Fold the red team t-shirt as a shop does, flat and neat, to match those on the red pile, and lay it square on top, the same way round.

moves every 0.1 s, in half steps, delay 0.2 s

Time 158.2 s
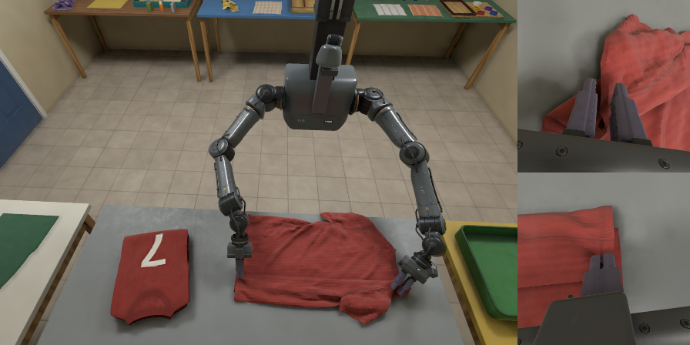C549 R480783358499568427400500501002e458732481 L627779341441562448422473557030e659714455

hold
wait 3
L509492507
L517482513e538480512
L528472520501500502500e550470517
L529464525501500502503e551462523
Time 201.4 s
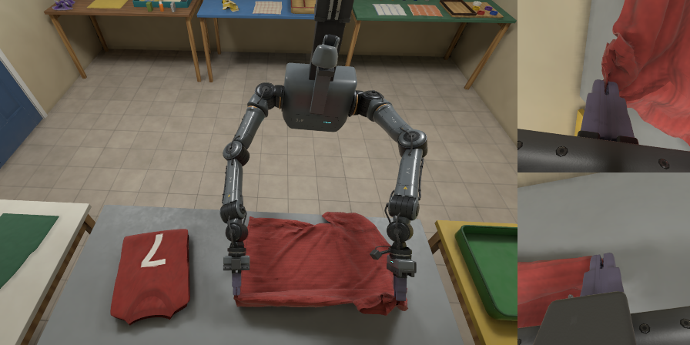C549 R478767337500546411400500500002e473729475 L613744326495558418504582557003e650690449

R501502525505500501500 L503506547
R502504522507500500500 L503512540504500500500
R501508521507500500500 L503520540
R501510521507500500500 L503526540502500499500
R499514522507500500500 L502532538504500500500
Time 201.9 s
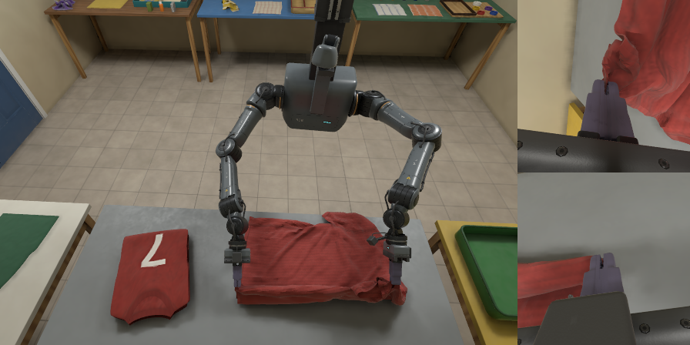C549 R479768344500551414400500500002e466730479 L613746339495560420504580560003e661687453

R502516522507500500500 L502536538
R501514521506500499500 L504538537504500500500
R501514521506500499500 L504538537
R502516520507500500500 L501534537503500501500
R502516520507500500500 L501534537504500500500
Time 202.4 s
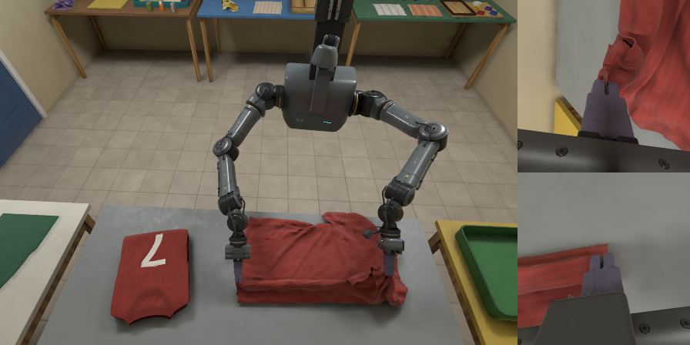C549 R479772350500556417400500500002e462731482 L614756349495563422504578563003e668689455

R501514521507500500500 L504532537
R499514522507500500500 L502532538502500499500
R501514521507500500500 L502532538504502500500
R502514522507500500500 L504530537
R502514522505502501500 L504530537504500500500
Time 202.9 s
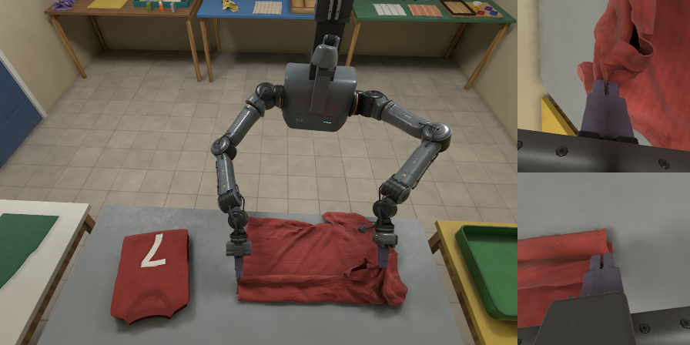C549 R479776356500562421400500500002e460733485 L615765360495565425505576565003e673692458

R501516521507502500500 L504532537
R501516521507500500500 L501532537504500500500e509500507
R501514521506500499500 L501530537e508500505
R502514522506500499500 L501530537503500501500e509506504
R502514522507500500500 L503532536504500500500e514514508
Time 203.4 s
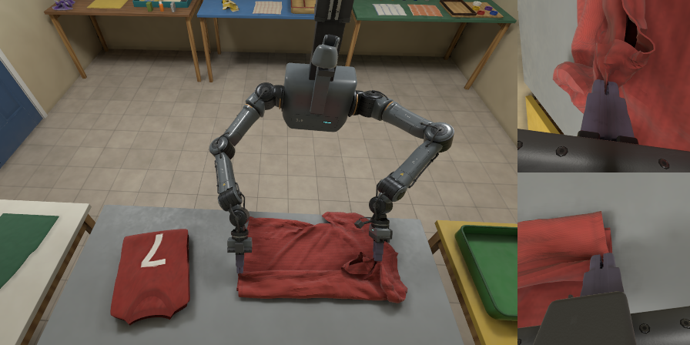C549 R480780362500566425400500500002e457734487 L616773370495568427505573568003e677693460

R499514517505500501500 L503524528e508512502
R500510512504500500500 L502516520502500499500
R501506506 L500508512
L500504504
hold
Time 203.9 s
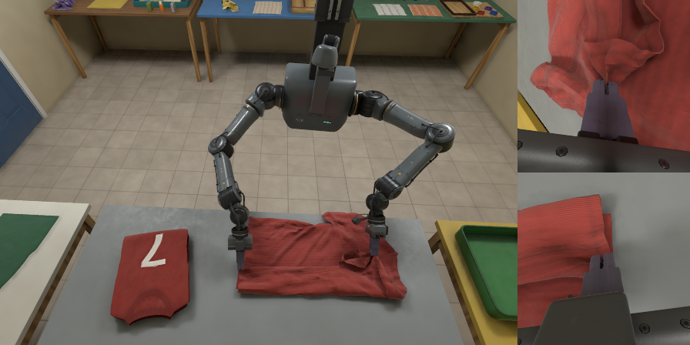C549 R480783366500570428400500500002e456735488 L616779377495569428505572569003e679695461

hold
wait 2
R500492496498500501500 L499490494
R499484491496500500500 L499478487
R498476485496500500500 L498464478498500501500
R498472480493500500500 L496456470496500500500
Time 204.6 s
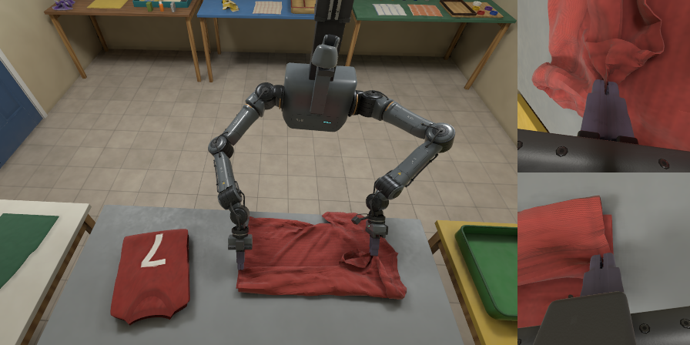C549 R480782366500569427400500500002e456734488 L616777376495570428505572569003e679694461

R501470478493500500500 L495454468
R499470479493500500500 L497456467497498499500
R498470478491500501500 L496456465
R498474478491500501500 L496456465496500500500
R498476478493500500500 L496460465
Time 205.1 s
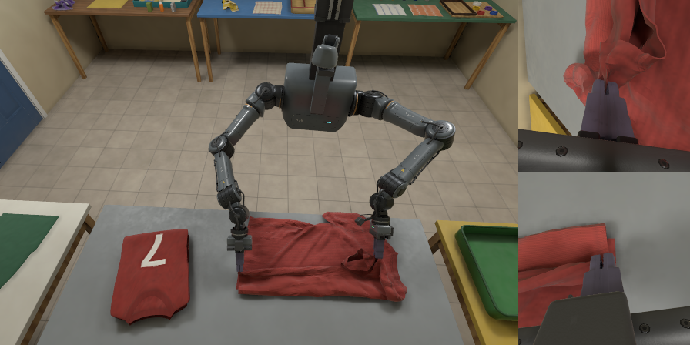C549 R480774360500563423400500500002e457732486 L615765367495568426505574567003e676690460

R499478479493500500500 L495462464497500499500
R498478478493500500500e506488490 L494462462497500499500
R497480476491500501500e507490489 L495464461496500500500
R497484476491500501500e510494489 L495468461
R500486477493500500500 L497470460496500500500
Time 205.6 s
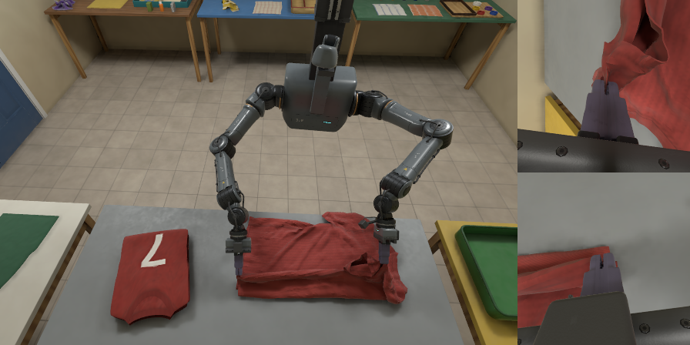C549 R479767353500558418400500499002e459730484 L613754357495565424504576565003e671687458

R501486474493500500500 L497470455
R499488470491502501500 L495468449496500500500
R497490467491502501500 L494466443496500500500
R497490467491500501500 L495468440496500500500
R497488467491500501500 L495470438496500500500
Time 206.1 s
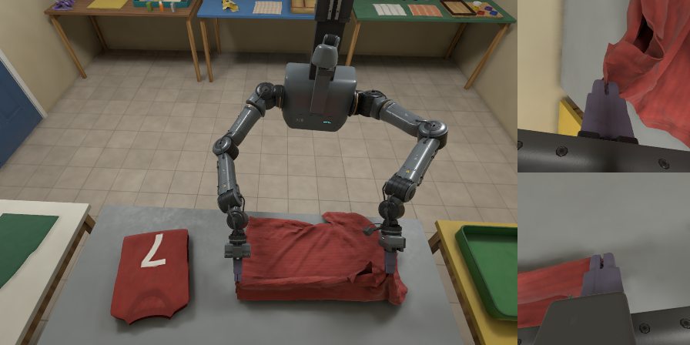C549 R479764346500551414400500500002e464729480 L612746344495563422504578563003e663686454

R499488468491500501500 L494472439496500500500
R498490469491500501500 L496474442496500500500
R497492472493500500500 L497476448496500500500
R500492477492500498500 L496480458495500499500
R499494482491500501500 L497486467495500499500
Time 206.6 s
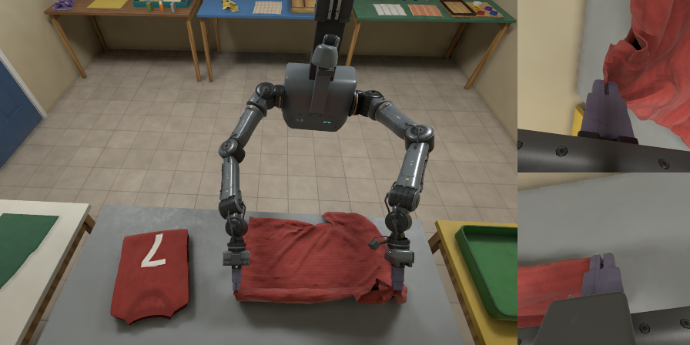C549 R478761337500544410400499499002e472727475 L611738327494560420504580560003e648687449

R498498492494502501500 L499492482
R501500502 L500498500
R503506517503500501500 L502510527
R501510530507500500500 L504520549
R501516532509500499500 L504526554503500501500
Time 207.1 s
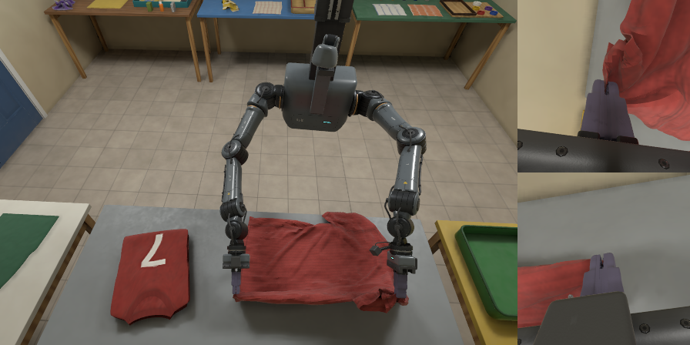C549 R478761336500541409400499500002e472728475 L610737325495558419504581558003e647688449

R500516528509500499500 L504530549505500501500
R502514522509500499500 L502530543504500500500
R501516521509500499500 L502532538504500500500
R501520521510500501500 L502536538504500500500
R501520521510500501500 L503540540504500500500
